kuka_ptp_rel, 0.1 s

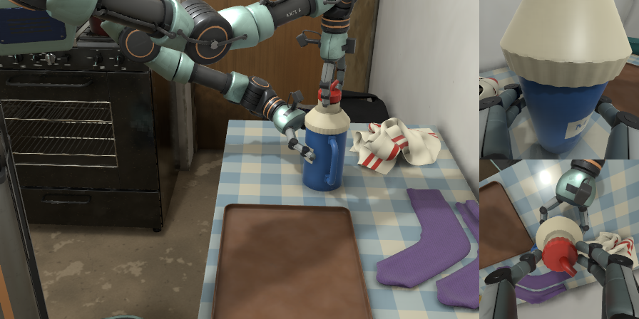R joints 56 -18 47 -10 -103 -40, 650 -62 234, 1 1 -100, 60 80 1, 50, tips 0 -34 146, 12 33 146, -12 33 147. L joints 31 -10 36 78 -47 -16, 650 -57 95, 49 -82 -30, -86 -51 -1, 88, tips 0 55 145, 12 -50 147, -12 -51 147. Torso joints 842. Base. Camera 135 -1144 741, 23 83 -50, 96 -27 0

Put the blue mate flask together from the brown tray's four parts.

R: GRIP(22.8)
R: SET_thumb({thumb_x 0.0, thumb_y 20.9, thumb_z -5.4})
R: SET_index({index_x 0.0, index_y -17.1, index_z -3.3})
R: SET_middle({middle_x 0.0, middle_y -15.9, middle_z -3.3})
L: GRIP(73.3)
